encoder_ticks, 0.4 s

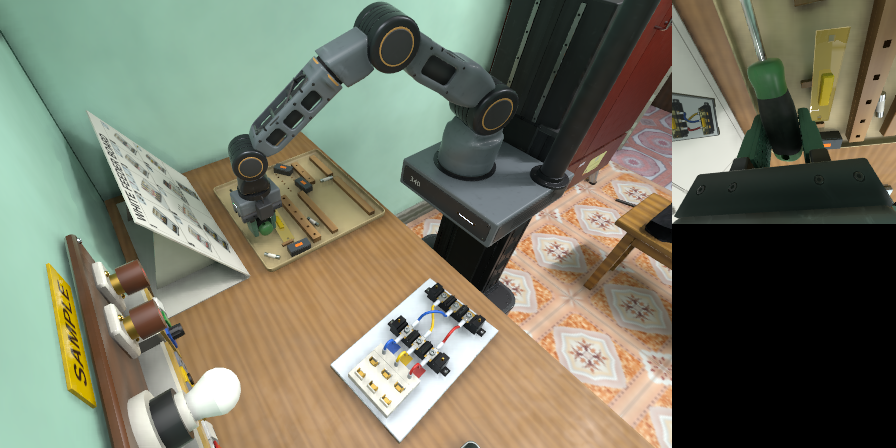R joints 16 50 80 1 50 74, 582 -145 857, 0 2 -100, -100 1 0, 33. Torso joints 498. Base. Camera 796 447 1484, -41 -56 -72, -81 58 0
2228,2618,2963,2063,2613,2886,33,498,0,0,2048

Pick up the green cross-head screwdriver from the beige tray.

2256,2520,2966,2155,2784,2600,0,498,0,0,2048
